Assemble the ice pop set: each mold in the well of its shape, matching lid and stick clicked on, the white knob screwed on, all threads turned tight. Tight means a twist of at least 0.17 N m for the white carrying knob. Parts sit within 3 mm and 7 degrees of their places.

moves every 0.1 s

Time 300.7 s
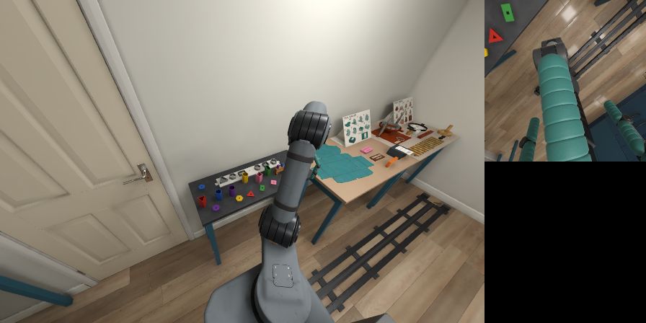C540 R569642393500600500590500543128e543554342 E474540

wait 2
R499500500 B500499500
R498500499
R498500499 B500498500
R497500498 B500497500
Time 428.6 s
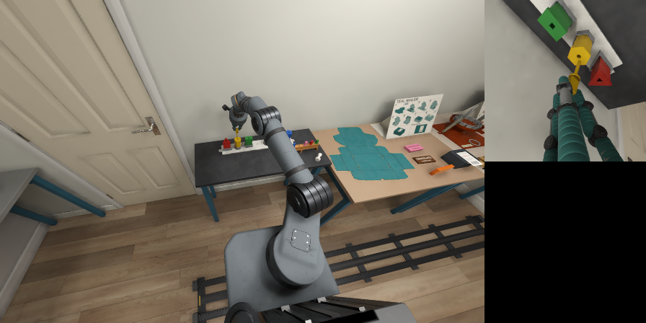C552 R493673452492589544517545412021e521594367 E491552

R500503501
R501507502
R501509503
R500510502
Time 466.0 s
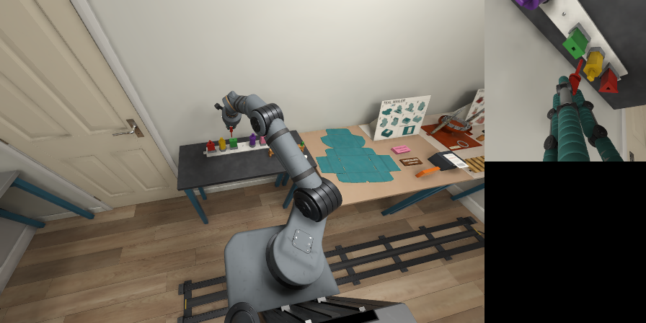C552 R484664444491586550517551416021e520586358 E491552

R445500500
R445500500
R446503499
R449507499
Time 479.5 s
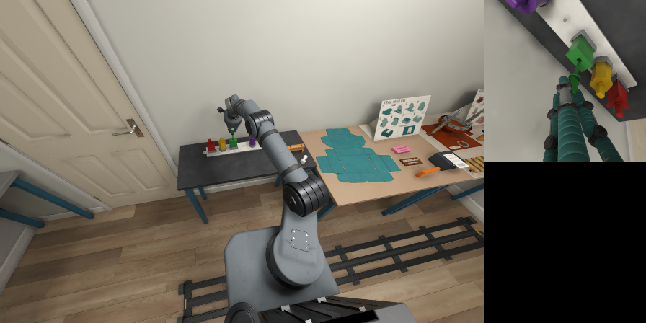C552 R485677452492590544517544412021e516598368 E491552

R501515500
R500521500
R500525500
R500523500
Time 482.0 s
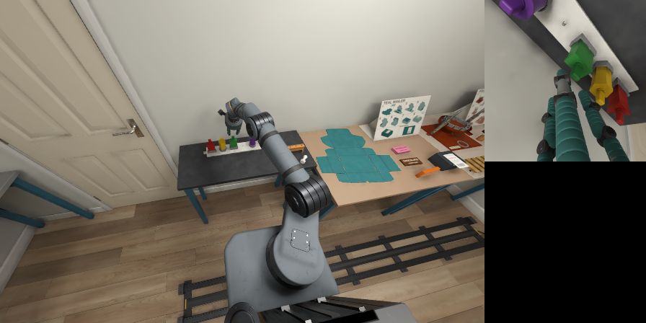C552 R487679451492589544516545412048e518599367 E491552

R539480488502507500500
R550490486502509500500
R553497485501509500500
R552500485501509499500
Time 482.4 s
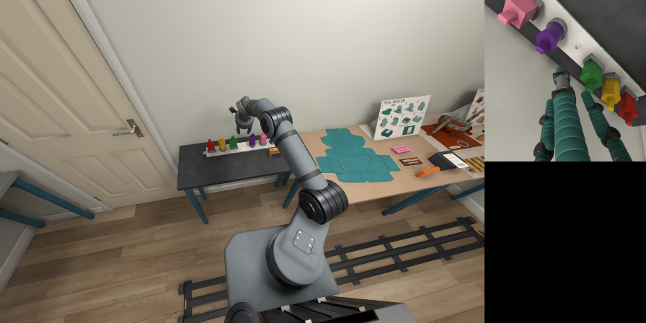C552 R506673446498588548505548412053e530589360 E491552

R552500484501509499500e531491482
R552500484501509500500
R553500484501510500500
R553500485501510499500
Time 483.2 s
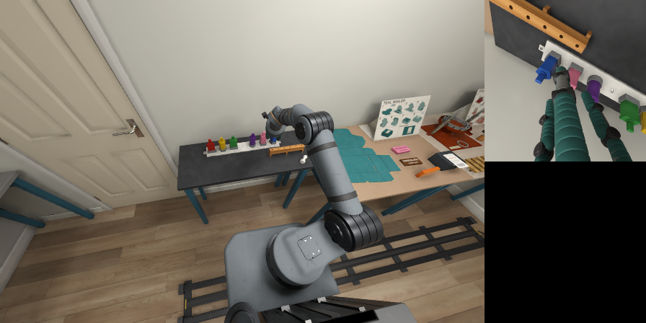C552 R549673432512585551484553416053e556583344 E491552

R552500485501510499500
R552500485501510499500
R552500484502509499500
R553500484502509499500
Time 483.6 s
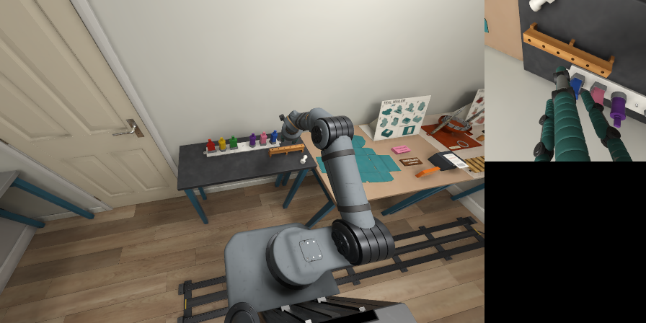C552 R575673424521583551471555422053e566581336 E491552

R552501484501509500500
R551504484501509500500
R547511486502509499500
R534528489502507499500
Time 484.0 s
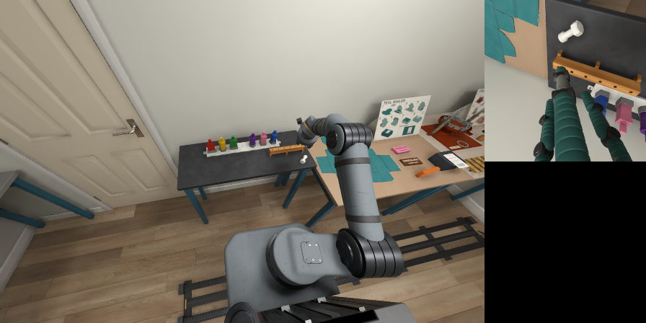C552 R594674418527582550463557427053e575583331 E491552

R520543494501505500500
R509550498501504500500
R505549499501503499500
R502540499501502499500
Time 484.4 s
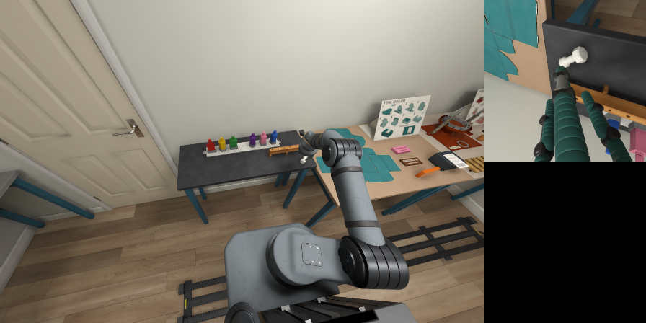C552 R602695415532581549457558431053e577600332 E491552

R501531499501502500500
R499525500
R500522500500501500500
R500512500
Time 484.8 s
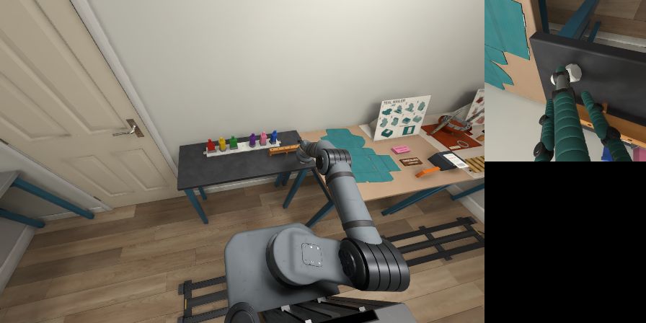C552 R603707415533581548455558432053e577611333 E491552

hold
hold
R500500500
hold
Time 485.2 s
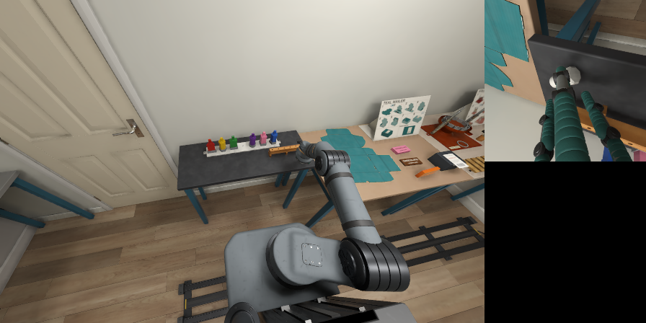C552 R603707415533581548455558432053e577612333 E491552

R500503501
R501506501
R502509503
R503510505
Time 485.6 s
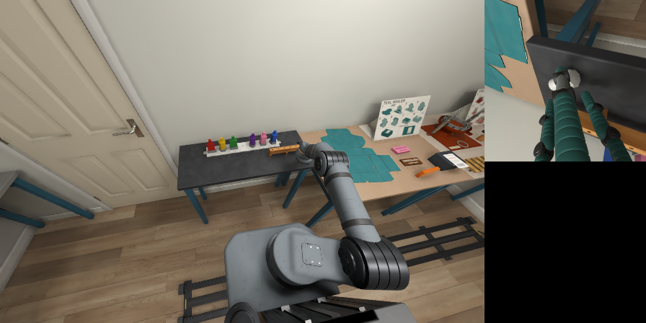C552 R603710416533581548455558432053e577614334 E491552

R504511506
R505510506
R504507505500501500473
R501505502
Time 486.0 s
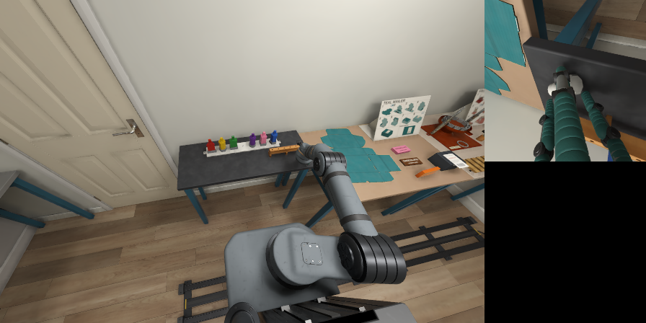C552 R605714418533581548455558432053e578618336 E491552

R500503501
hold
hold
hold
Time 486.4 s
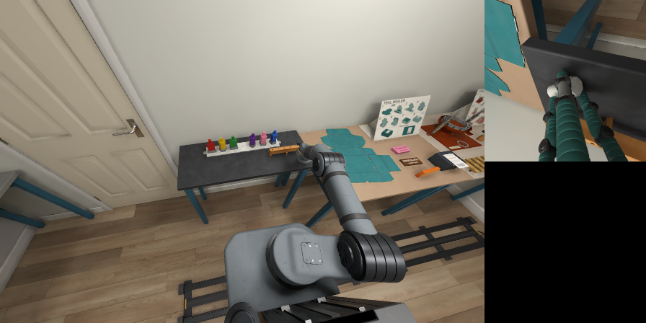C552 R605715419533581548455558433037e578619337 E491552

hold
hold
hold
R500490500
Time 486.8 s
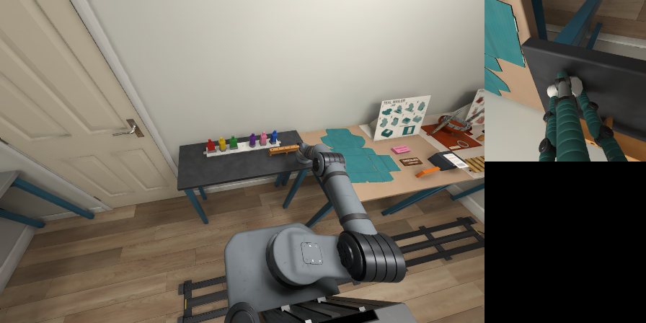C552 R605715419533581548455558433036e578619337 E491552

R500478500500501501500
R499467500501504504500
R498460500501506506500
R497452501500507507500
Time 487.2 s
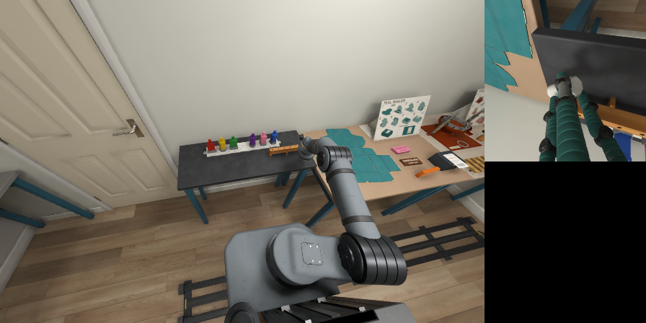C552 R605702419532582548449557436036e579607336 E491552

R496448501500508508500
R492447502501509510500
R486449504501510511500
R478464506501512512500
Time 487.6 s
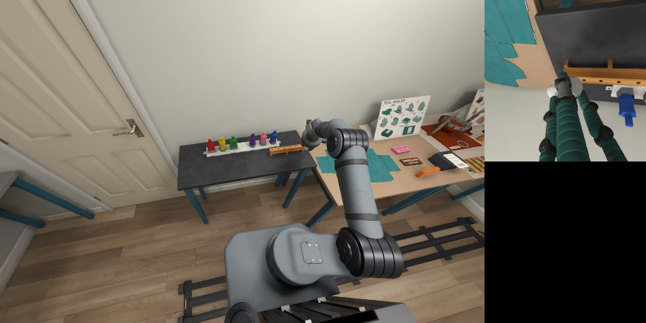C552 R602682419527585546436551443036e579588335 E491552

R472482508501513513500
R469494510501513513500
R468499510502513514500
R468500510502513514500
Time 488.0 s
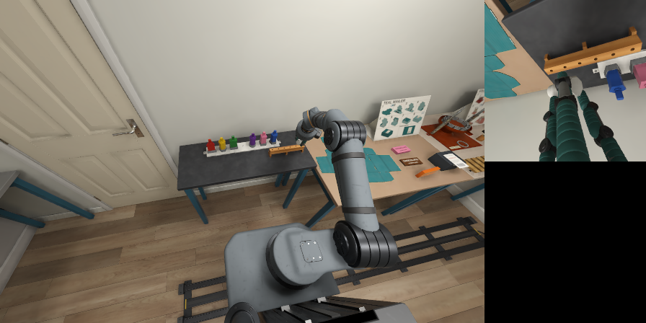C552 R590675423519588543418538458036e575585338 E491552

R468500509502513514500
R468500509502513514500
R468501509502513514500
R469500509502513514500
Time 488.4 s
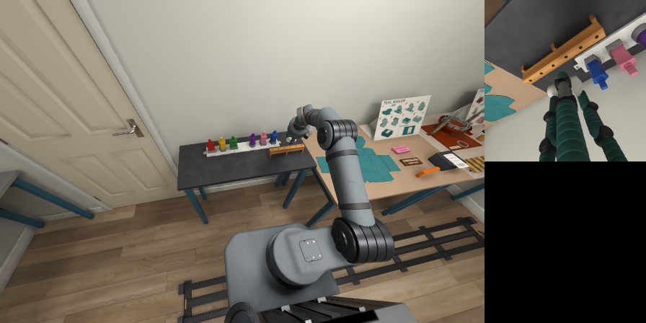C552 R575675427508590543404518479036e571587341 E491552

R469500510502513514500
R474500508502511511500e494518500
R479500507501509509500
R481499505501508509500
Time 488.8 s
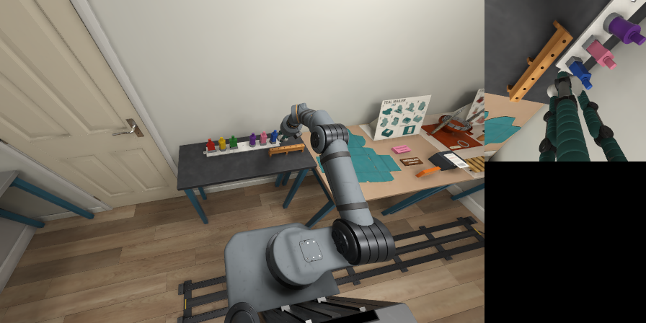C552 R563674431500590544400502497036e568593342 E491552

R482499506502507509500
R482501505502507508500
R485500504501505507500
R491500503501503505500
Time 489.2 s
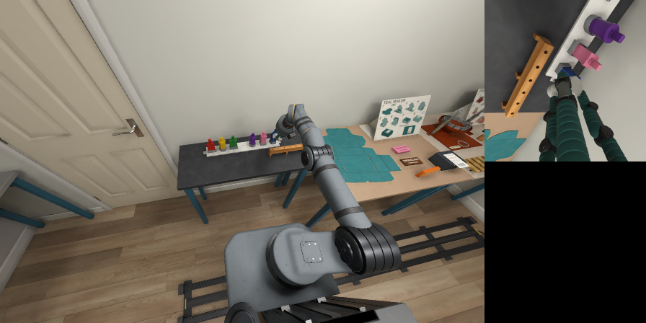C552 R556674433494589546401490507036e567614341 E491552

Re500516504
R500499501
hold
hold
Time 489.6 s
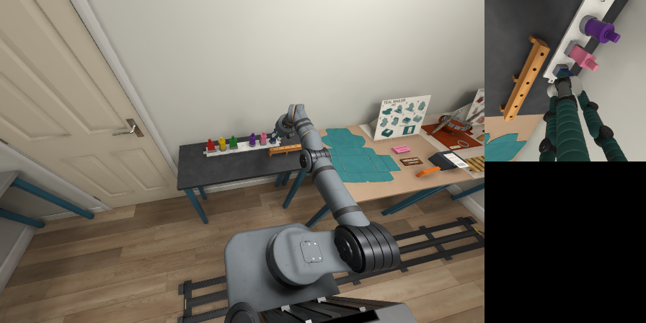C552 R555674434493588547401488508036e567618341 E491552

Re499502502
hold
R500500500
hold
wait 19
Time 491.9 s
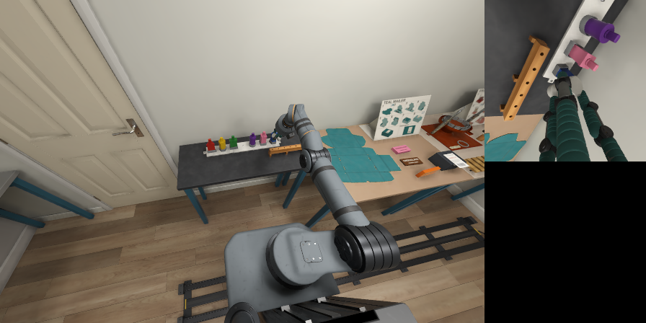C552 R555674434493588547401488508036e567618341 E491552

R500500500500490495500
R500500500501479489500
R500500500503467483500
R500500500504459478500
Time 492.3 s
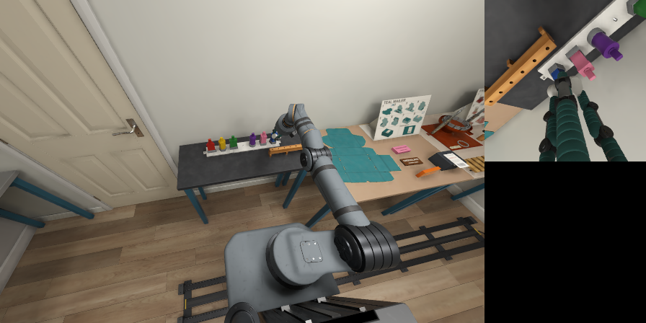C552 R555674434493588546405507471036e567616342 E491552

R500500500504455476500
R500499500504454476500
R500500500504453476500
R500500500504454476500
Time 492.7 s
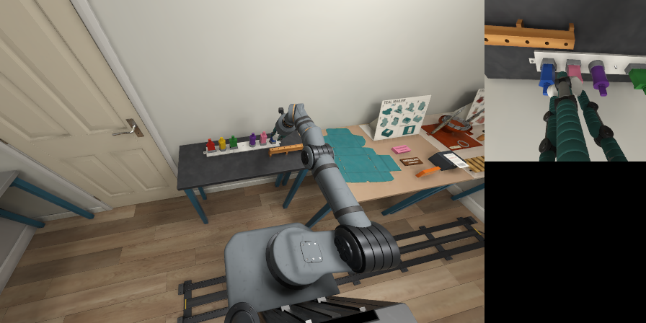C552 R555674434493588546452538420036e567613341 E491552

R500499500505454475500
R500500500504454476500
R500500500504454476500
R500500500504454476500
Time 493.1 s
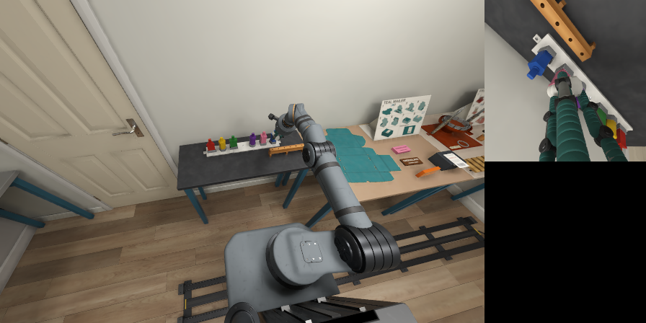C552 R555674434493588547528547416036e567609341 E491552

R500500499504454475500
R500499500504454475500
R500500500504454476500
R500500500504453476500
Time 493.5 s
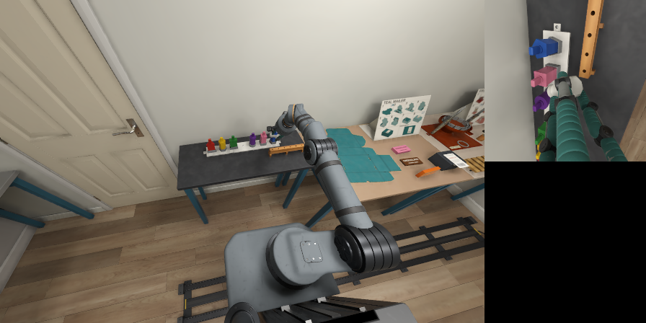C552 R555674434493588547588528461036e567606341 E491552

R500500500504454476500
R500500500504454476500
R500500500504454475500
R500500500504454475500
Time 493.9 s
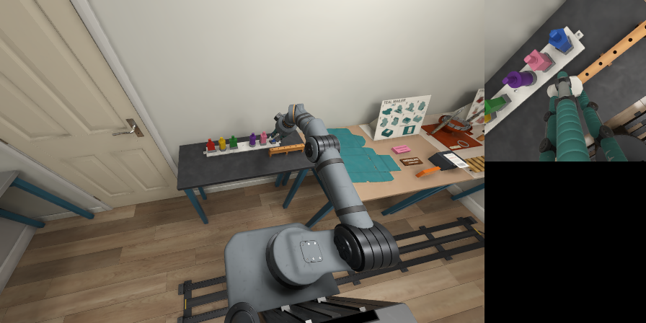C552 R555674434493588547596493529036e567602341 E491552

R500500500504454476500
R500499500504454476500
R500500500504455476500
R500500500504456476500
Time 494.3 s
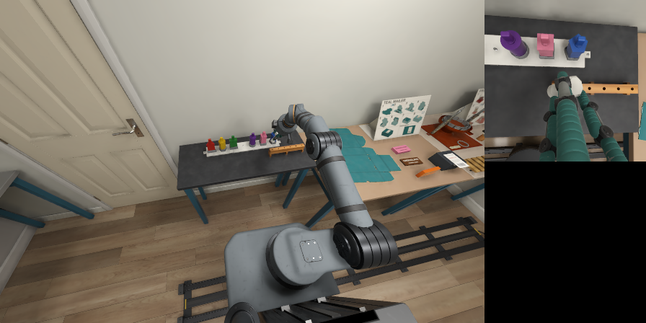C552 R555674434493588547548462579036e567599342 E491552

R500499500503461479500
R499500500503469483500
R492501503503481490500e495496501
R483502505504491496500e492499500
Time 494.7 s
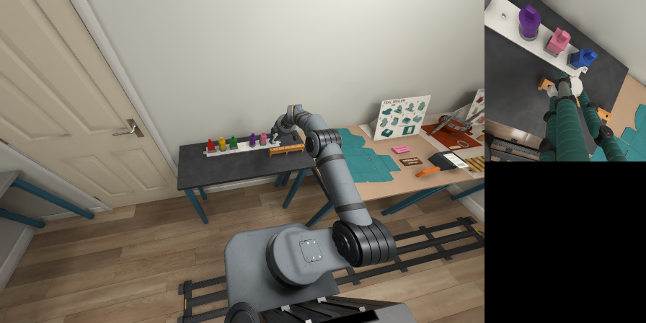C552 R552675435492587548506452588036e566597342 E491552

R472503509506495499500
R462505512508494500500
R454505515510492499500
R451506515511491499500
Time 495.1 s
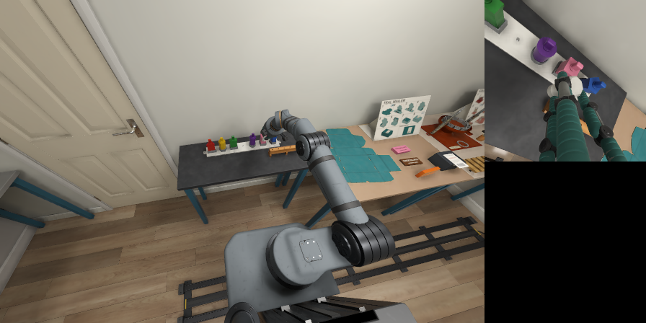C552 R536677440488581557496442581036e559601343 E491552

R449506516511492499500
R452505515510492500500e479522501
R470503509507495500500
R490501503
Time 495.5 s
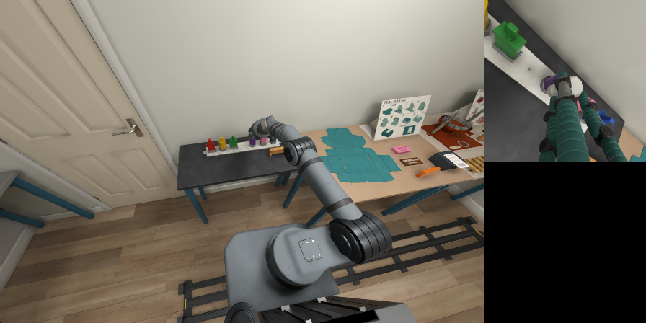C552 R520679445483574565488433573036e551608343 E491552

hold
hold
hold
hold
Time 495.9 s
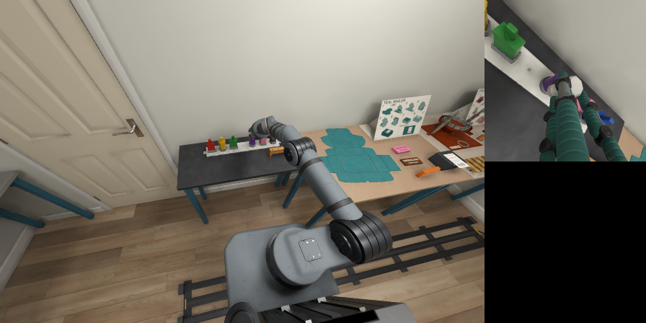C552 R520679445483574565489433573036e551608343 E491552

R494502502501499500500
R486505505503497500500
R477511508506496499500
R472516509507495499500
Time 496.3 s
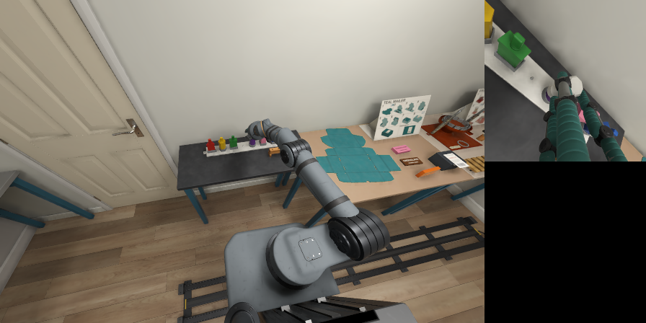C552 R513682448481570568485429569036e548612345 E491552

R473524508507495500500
R479531507506495500500
R488532504505496500500
R494528502
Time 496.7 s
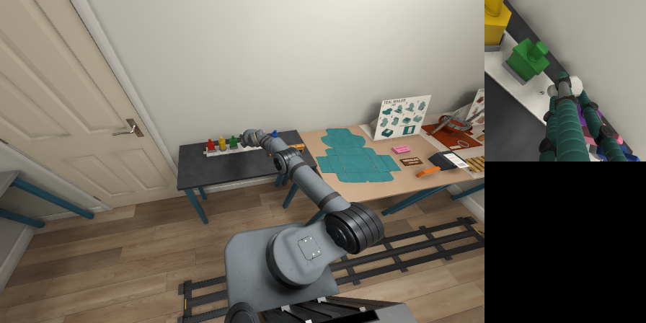C552 R505694450476565572480424562036e544625346 E491552

R499521500502499500500
R499515500
R500508500
hold
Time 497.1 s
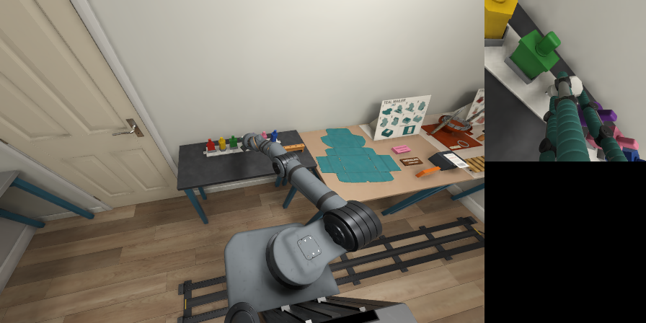C552 R504700450476564573480423561036e544631346 E491552

hold
hold
hold
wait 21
R500505499
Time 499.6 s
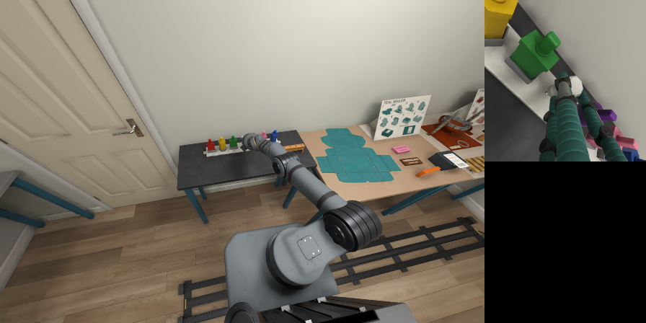C552 R504700450476564573480424561036e544631346 E491552

R500509499501500500500
R500510499
R500509500
R500508500
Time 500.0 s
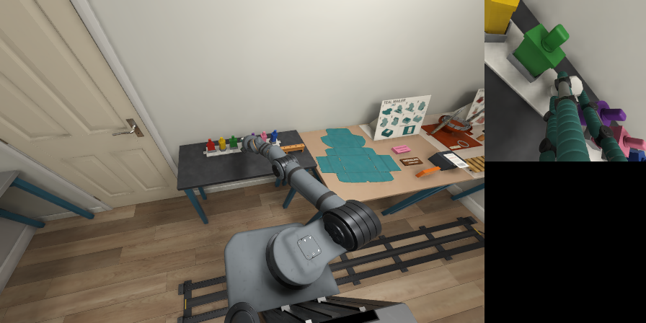C552 R504704450476564573480423560036e544636346 E491552

R500508500
hold
hold
hold
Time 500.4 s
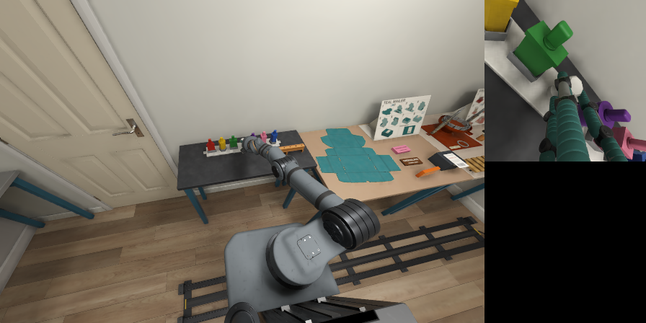C552 R504705451476563573480423560036e544637346 E491552

R501503499499500500512
hold
hold
hold
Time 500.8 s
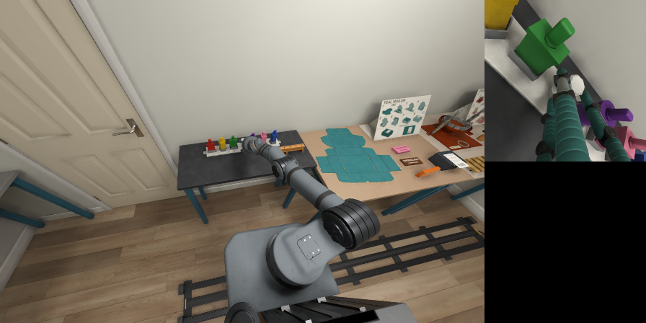C552 R505706450476564573480423561047e544637346 E491552

hold
hold
R499492500
R499485500500500500496
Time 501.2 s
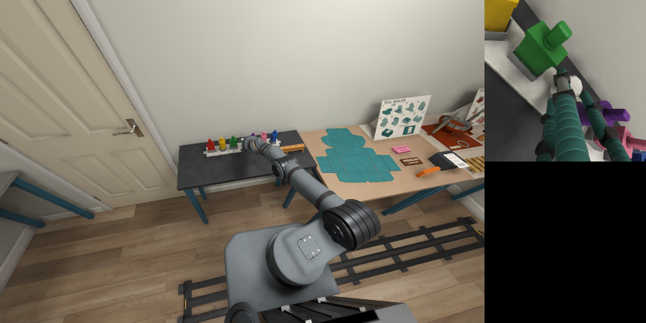C552 R504704450476564573480423561048e544636346 E491552

R500482500496500498500e498477506
R501483500491500497500
R499485501487501496500
R499491501484501495500
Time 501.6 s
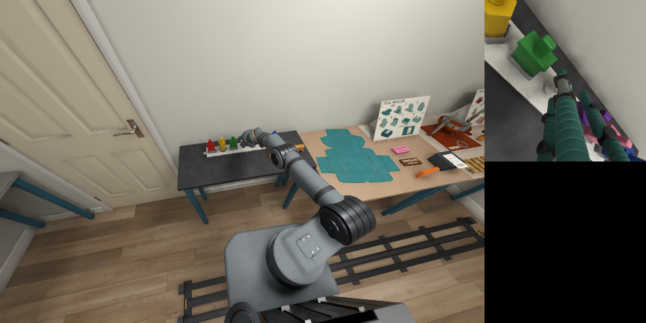C552 R504698450480575563477434571044e542624352 E491552

R498493502483501494500
R499495502483501494500
R498498502484501494500
R499499503485501495500
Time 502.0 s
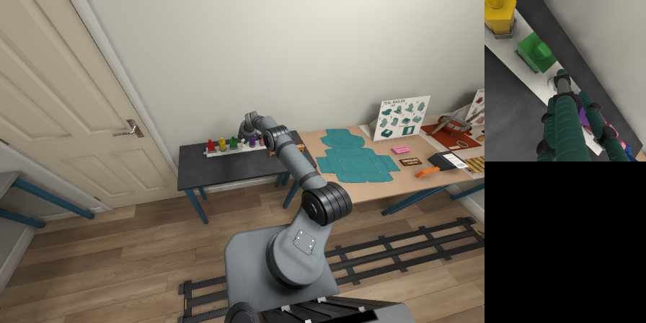C552 R504697451487589543473455585044e534613365 E491552

R499500503487501495500
R500500502490501496500
R500502501493501497500
R501502501495501498500
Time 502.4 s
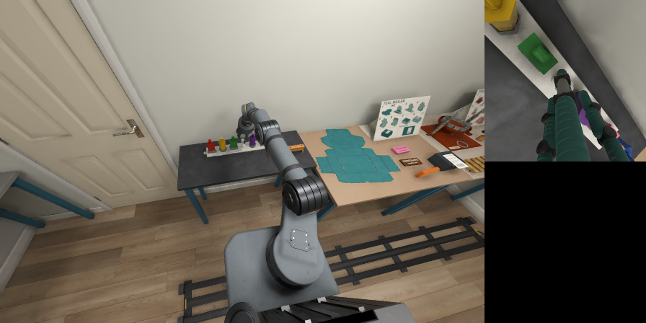C552 R504697452491595530472469591044e526613374 E491552

hold
hold
hold
hold
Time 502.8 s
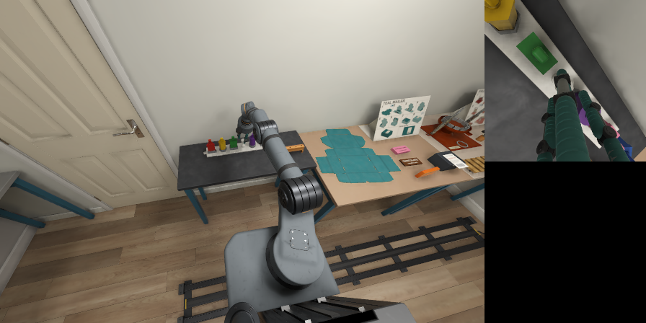C552 R504697452492595529472470591044e524614375 E491552

R500500500501491497500
R500500500502480494500
R500500500502471491500
R500500500503465489500
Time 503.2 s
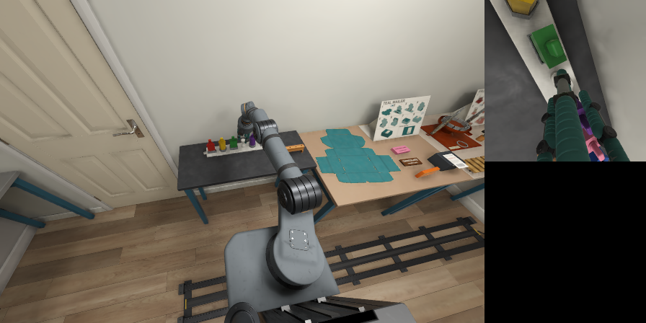C552 R504697452492596528441473576044e524614375 E491552

R499500500504463489500
R500500500503463489500e501500498
R501499500503468490500
R500500501502475492500
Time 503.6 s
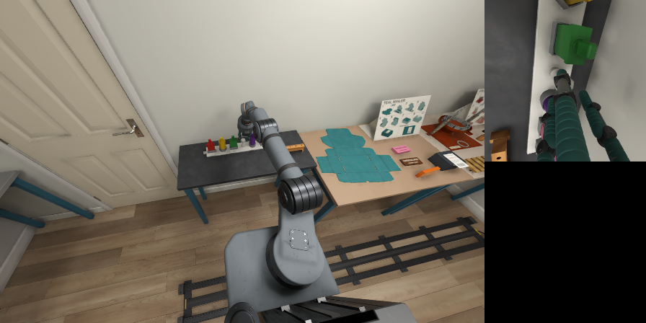C552 R504696452492595529409482536044e524612375 E491552

R499504501501486496500
R499509502
R500511503
R500511504
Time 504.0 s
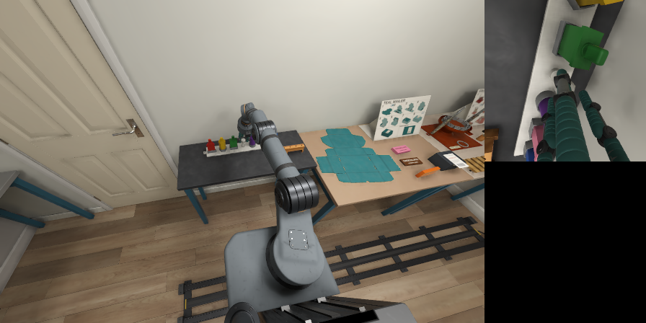C552 R504700453492596528406484529044e523615376 E491552

R499511503
R499509502
hold
R500501501
